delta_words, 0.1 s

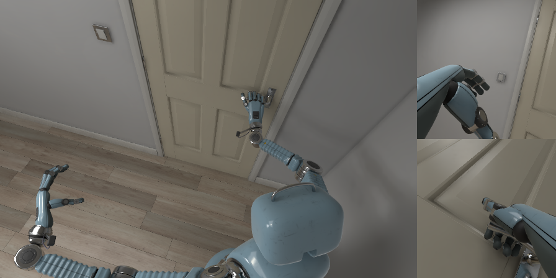R 269 970 918, 0 58 82, -1 -82 58, 0, tips 66 133 67, 24 109 109, 5 92 100, -13 86 94, -33 97 95. L -458 831 351, 62 46 64, 49 41 -77, 108, tips 16 -23 126, 25 -155 127, 7 -155 127, -11 -156 122, -28 -156 103. Camera 1952, 4 83 56, 100 -4 0

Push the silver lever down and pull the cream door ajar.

R up 1 tipaway 0i500500500m500489486r500490486l500500500 L right 0
